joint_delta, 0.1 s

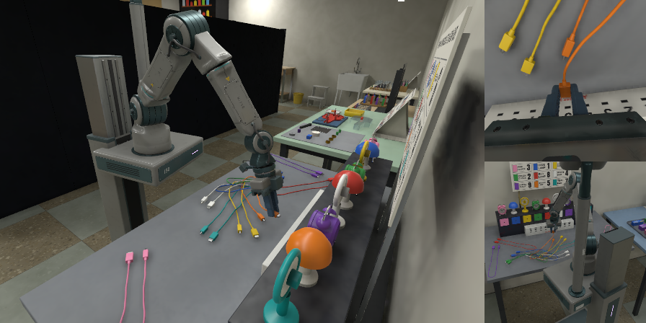R joints 26 42 21 111 -61 17 61, 601 -107 61, 32 -10 -94, 29 96 -1, 17. Torso joints 544. Camera 729 -751 526, -32 85 -42, 93 37 4

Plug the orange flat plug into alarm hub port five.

R534546530452502510420483
